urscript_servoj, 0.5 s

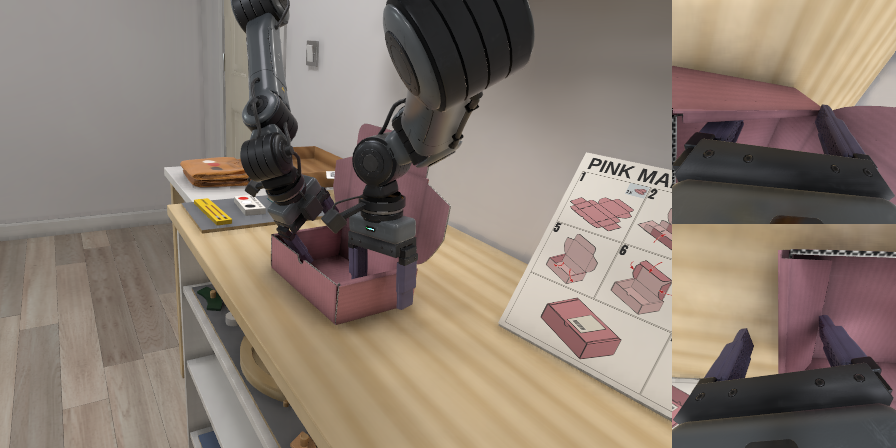R joints 25 25 -72 83 -57 -57 104, 312 -109 42, 5 -7 -100, -29 95 -8, 84. L joints 46 19 -128 92 -6 -77 57, 307 105 52, 58 14 -81, 76 27 59, 86. Torso joints 638. Base. Camera -93 -693 402, 45 83 -34, 89 -46 6
servoj([0.4310, 0.4310, -1.2536, 1.4525, -0.9942, -0.9996, 1.8233]) # right
rq_move(28) # right
servoj([0.8056, 0.3382, -2.2281, 1.6061, -0.1061, -1.3357, 0.9955]) # left
rq_move(22) # left
set_torso([0.638])
set_base([0.000, 0.000, 0.0000])

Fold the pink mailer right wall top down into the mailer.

servoj([0.7222, 0.5329, -1.9418, 1.7019, -0.1832, -1.1241, 1.0923]) # right
rq_move(29) # right
servoj([0.7784, 0.3605, -2.1841, 1.5920, -0.1367, -1.2756, 0.9812]) # left
rq_move(29) # left
set_base([0.000, 0.000, 0.0002])
